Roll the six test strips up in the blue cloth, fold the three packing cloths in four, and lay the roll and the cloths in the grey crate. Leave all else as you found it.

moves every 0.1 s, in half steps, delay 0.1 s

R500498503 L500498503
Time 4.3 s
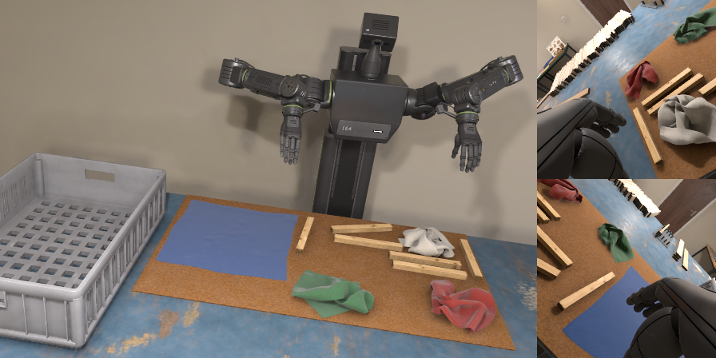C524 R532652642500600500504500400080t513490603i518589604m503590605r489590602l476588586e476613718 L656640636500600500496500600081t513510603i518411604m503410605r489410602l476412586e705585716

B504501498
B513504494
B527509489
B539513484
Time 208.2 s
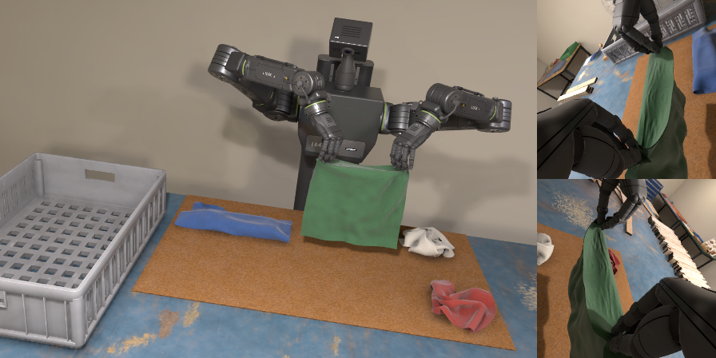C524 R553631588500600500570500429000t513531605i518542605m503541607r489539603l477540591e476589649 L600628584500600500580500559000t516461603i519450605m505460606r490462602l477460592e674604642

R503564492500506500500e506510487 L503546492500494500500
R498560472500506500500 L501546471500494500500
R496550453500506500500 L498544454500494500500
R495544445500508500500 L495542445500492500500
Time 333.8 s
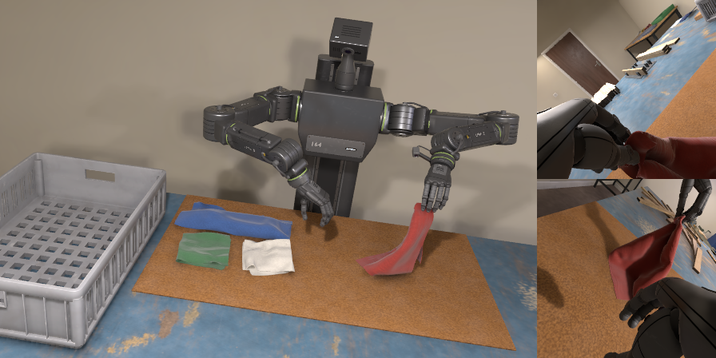C524 R550672581500600501599500485036t512515605i518564605m504564605r489564603l477566592e474630636 L620651573490596472531529590000t513460605i517446605m504449605r489454602l476452592e689616656

R557506492499494502500 L546530501504500498500
R549506493 L536524501504500498500
R537504497 L526516501504500498500
R525502496498498499500 L518512503
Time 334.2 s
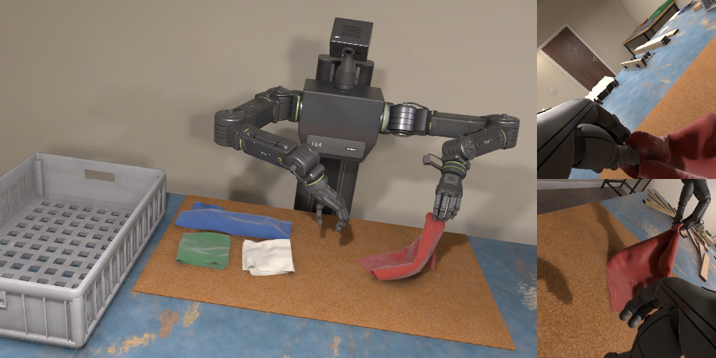C524 R560674579499600501599501488036t512515605i518564605m504564605r489564603l477566592e483631631 L628657573491596475532527591000t513461605i517446605m504449605r489454602l476452592e691620660

R513500499 L510506503
hold
hold
hold
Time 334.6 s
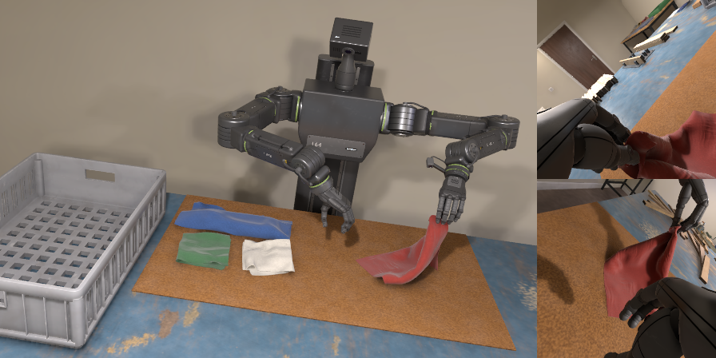C524 R563674578499600500599501489036t512515605i518564605m504564605r489564603l477566592e485632629 L630658573491597476532526591000t513461605i517446605m504449605r489454602l476452592e692621662

hold
hold
hold
R499498502
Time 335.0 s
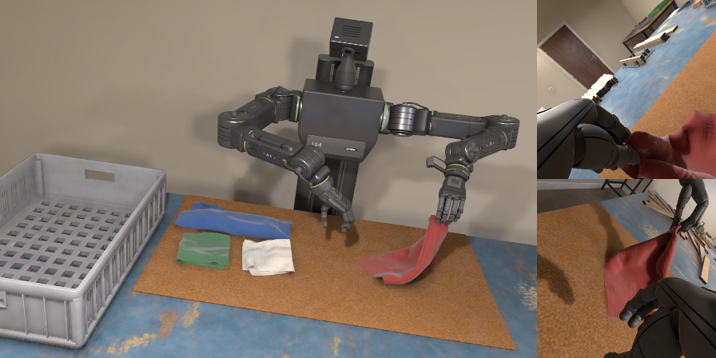C524 R563674578499600500599500489036t512515605i518564605m504564605r489564603l477566592e485632629 L630658573491597476532526591000t513461605i517446605m504449605r489454602l476452592e692621662

hold
hold
hold
R510504500500502500500
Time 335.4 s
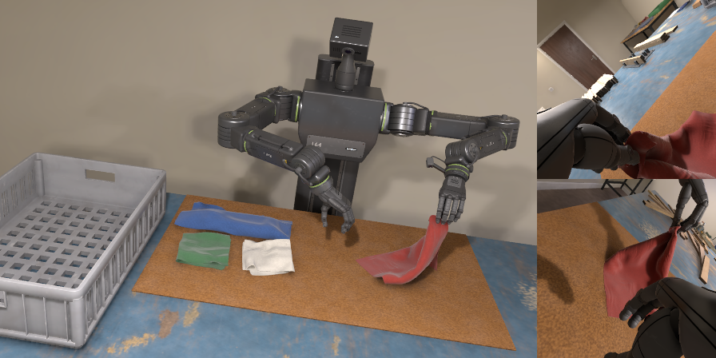C524 R563674578499600500599500489036t512515605i518564605m504564605r489564603l477566592e486632629 L630658573491597476532526591000t513461605i517446605m504449605r489454602l476452592e692621662

R524508497500504500500
R541514494500508500500e535498485
R552518493500510500500
R560520491498510499500
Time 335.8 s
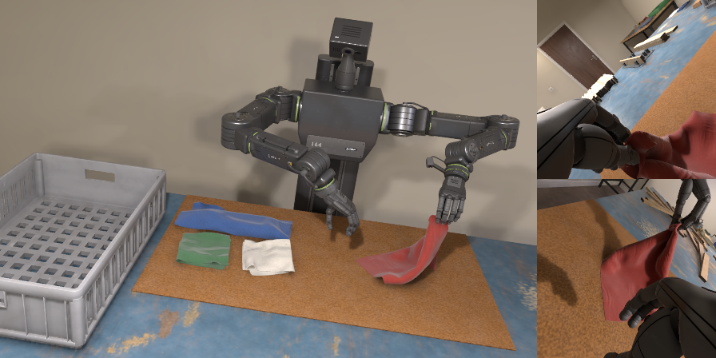C524 R568676577499600500599501486036t512515605i518564605m504564605r489564603l477566592e488632628 L630658573491597476532526591000t513461605i517446605m504449605r489454602l476452592e692621662

R563520493498510499500
R562520492498510499500
R562522492500510500500
R557528492500510500500
